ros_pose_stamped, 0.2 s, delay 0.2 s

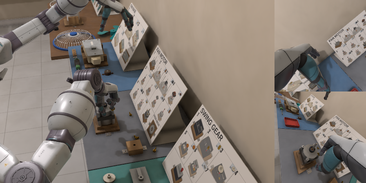R 661 -29 128, 3 4 -100, 62 78 5, 20, tips 21 30 153, 23 84 154, 9 55 93. L 706 396 324, 0 0 -100, -100 0 0, 119, tips 22 14 152, 30 -130 154, 6 -130 154. Camera 737 -1275 1004, 3 84 -54, 100 -5 -2
right_pose: {position: {x: 0.6613, y: -0.0287, z: 0.1276}, orientation: {x: 0.331, y: 0.943, z: 0.025, w: 0.005}}
right_gripper: {position: 0.0195}
right_thumb: {thumb_x: 0.0213, thumb_y: 0.0296, thumb_z: 0.1530}
right_index: {index_x: 0.0227, index_y: 0.0845, index_z: 0.1545}
right_middle: {middle_x: 0.0087, middle_y: 0.0547, middle_z: 0.0926}
left_pose: {position: {x: 0.7058, y: 0.3959, z: 0.3236}, orientation: {x: -0.707, y: 0.707, z: -0.001, w: 0.001}}
left_gripper: {position: 0.1190}
left_thumb: {thumb_x: 0.0215, thumb_y: 0.0137, thumb_z: 0.1519}
left_index: {index_x: 0.0299, index_y: -0.1296, index_z: 0.1536}
left_middle: {middle_x: 0.0058, middle_y: -0.1301, middle_z: 0.1545}

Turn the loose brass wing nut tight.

right_pose: {position: {x: 0.6700, y: -0.0215, z: 0.1427}, orientation: {x: 0.338, y: 0.941, z: 0.025, w: 0.008}}
right_gripper: {position: 0.0378}
right_thumb: {thumb_x: 0.0214, thumb_y: 0.0297, thumb_z: 0.1530}
right_index: {index_x: 0.0166, index_y: 0.1121, index_z: 0.1539}
right_middle: {middle_x: 0.0087, middle_y: 0.0539, middle_z: 0.0919}
left_pose: {position: {x: 0.7094, y: 0.3986, z: 0.3208}, orientation: {x: -0.707, y: 0.707, z: 0.000, w: 0.000}}
